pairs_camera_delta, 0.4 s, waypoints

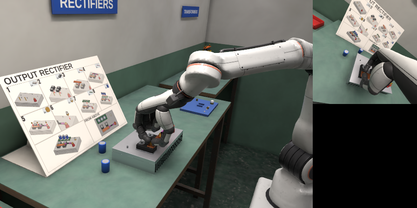R -15 123 807, -6 93 37, -79 -27 55, 0, tips 24 53 155, 26 79 158, 9 63 93, -14 60 83, -31 58 75. Base. Camera 476, 6 -93 -36

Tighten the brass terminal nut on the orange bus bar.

position x=+0 y=-1 z=+0 rotation rx=+0.4 ry=-8.7 rz=-3.0 grip=+1 thumb thumb_x=+0 thumb_y=-3 thumb_z=+0 index index_x=+0 index_y=+3 index_z=+0 middle middle_x=+0 middle_y=-1 middle_z=+2 ring ring_x=+0 ring_y=+0 ring_z=+2 little little_x=+1 little_y=+0 little_z=+2 | base forward=+0 left=+0 turn_left=+0.0
